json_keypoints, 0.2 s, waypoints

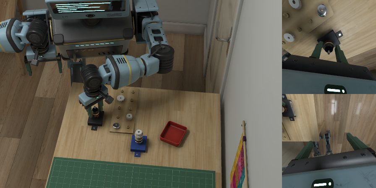R 379 -207 176, 0 0 -100, 0 -100 0, 110. L 517 -22 58, 0 0 -100, 53 -85 -1, 42. Base. Camera 1732 -6 1560, -65 9 -76, 13 99 1
{"right": {"points": [379.1, -207.4, 295.6, 379.1, -142.4, 175.6, 379.1, -272.4, 175.6]}, "left": {"points": [517.8, -22.9, 177.9, 533.6, -48.5, 57.8, 501.2, 3.8, 58.1]}, "base": [0.0, 0.0, 0.000]}

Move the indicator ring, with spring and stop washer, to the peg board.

{"left": {"points": [517.0, -22.8, 178.4, 522.9, -32.6, 58.3, 510.2, -12.1, 58.4]}, "base": [0.1, -0.1, 0.000]}
